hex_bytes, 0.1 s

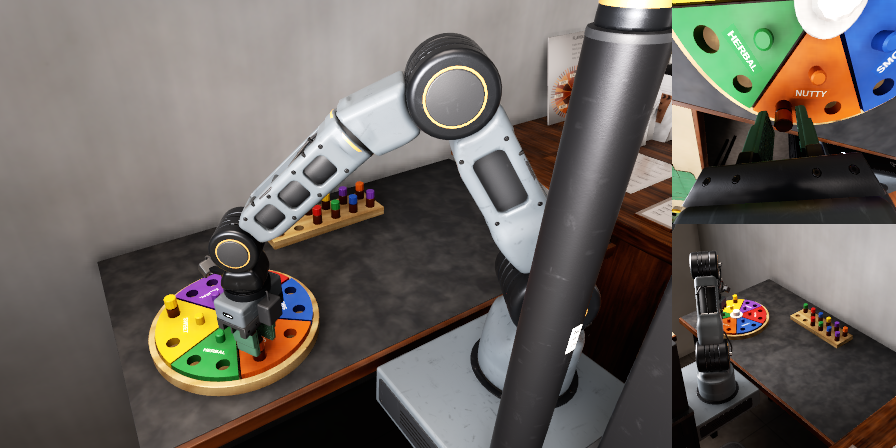R -144 550 547, 0 100 0, 50 0 87, 29. Base. Camera 621, -2 53 85, 100 3 0

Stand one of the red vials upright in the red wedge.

81E86376C800800800B00800800800
